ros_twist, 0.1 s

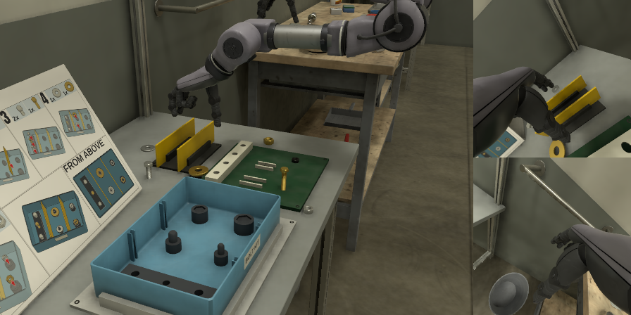R 390 -270 242, 0 0 -100, 100 0 0, 96, tips 15 -12 123, 26 105 124, 5 106 125, -16 106 122, -40 102 103. L 407 270 102, 8 -1 -100, -99 10 -8, 96, tips 15 9 124, 26 -102 125, 5 -103 125, -11 -40 66, -27 -37 60. Base. Camera -91 1225 513, 35 -83 -44, -92 -38 0

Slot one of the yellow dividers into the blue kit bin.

right_twist: {linear: {x: 0.000, y: 0.000, z: 0.000}, angular: {x: 0.00, y: 0.00, z: 0.00}}
right_gripper: {position: 0.096}
right_thumb: {thumb_x: 0.000, thumb_y: 0.000, thumb_z: 0.000}
right_index: {index_x: 0.000, index_y: 0.000, index_z: 0.000}
right_middle: {middle_x: 0.000, middle_y: 0.000, middle_z: 0.000}
right_ring: {ring_x: 0.000, ring_y: 0.000, ring_z: 0.000}
right_little: {little_x: 0.000, little_y: 0.000, little_z: 0.000}
left_twist: {linear: {x: 0.007, y: 0.001, z: -0.038}, angular: {x: 0.00, y: 0.00, z: 0.00}}
left_gripper: {position: 0.078}
left_thumb: {thumb_x: 0.001, thumb_y: -0.038, thumb_z: 0.000}
left_index: {index_x: -0.003, index_y: 0.036, index_z: 0.000}
left_middle: {middle_x: 0.000, middle_y: 0.036, middle_z: 0.000}
left_ring: {ring_x: 0.000, ring_y: 0.000, ring_z: 0.000}
left_little: {little_x: 0.000, little_y: 0.000, little_z: 0.000}
cmd_vel: {linear: {x: 0.000, y: 0.000}, angular: {z: 0.00}}
